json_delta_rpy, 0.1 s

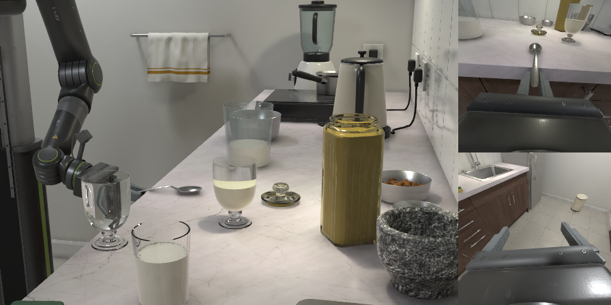R 616 -247 199, 81 44 -38, 51 -85 11, 110. L 205 504 -10, 3 97 -24, 100 -3 0, 18. Camera 1315 961 382, -94 -22 -25, -22 97 -1

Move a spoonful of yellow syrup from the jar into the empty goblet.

{"left": {"grip": 0.00}}
